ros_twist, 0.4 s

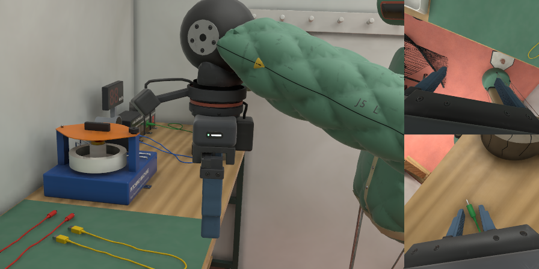R 586 -869 16, -33 38 -86, 75 66 0, 33. L 561 627 333, 0 0 -100, 0 -100 0, 110. Base. Camera 556 1166 572, 4 -96 -26, -100 -5 3

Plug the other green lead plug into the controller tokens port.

right_twist: {linear: {x: 0.000, y: 0.001, z: -0.001}, angular: {x: 0.00, y: 0.00, z: 0.00}}
right_gripper: {position: 0.000}
left_twist: {linear: {x: 0.000, y: 0.000, z: 0.000}, angular: {x: 0.00, y: 0.00, z: 0.00}}
left_gripper: {position: 0.110}
cmd_vel: {linear: {x: 0.000, y: 0.000}, angular: {z: 0.000}}
